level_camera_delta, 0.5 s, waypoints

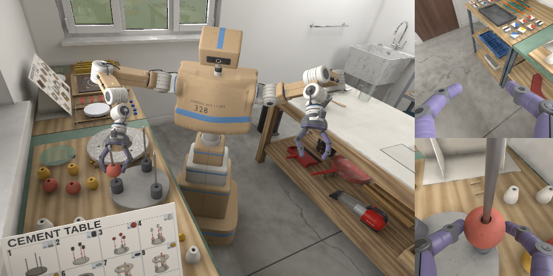R -305 696 711, 3 64 -77, -100 0 -4, 49, tips 0 -32 145, 0 33 146. L 420 529 676, -9 64 -76, -99 0 11, 60, tips 0 38 146, 0 -38 146. Base. Camera 1634, 5 59 81, 100 -8 0

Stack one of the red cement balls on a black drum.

R500538500500501500486t500522493i500467489 L501500500500501500501t500501500i500499500 B500500499
